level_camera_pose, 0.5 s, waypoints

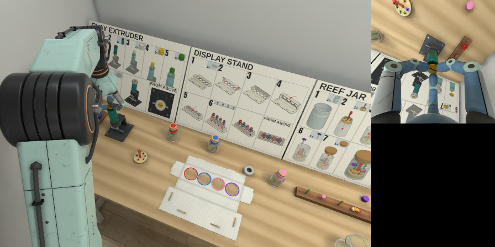R -235 609 539, 0 100 -1, -92 0 40, 18, tips 0 -18 132, 14 8 132, -14 8 132. Base. Camera 755, 3 79 61, 100 -4 0
R441652385500600499408500540018t500500500i500500500m500500500 B500500500

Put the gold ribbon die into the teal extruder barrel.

R441654385500600499409500540003t500502498i495497497m504498498
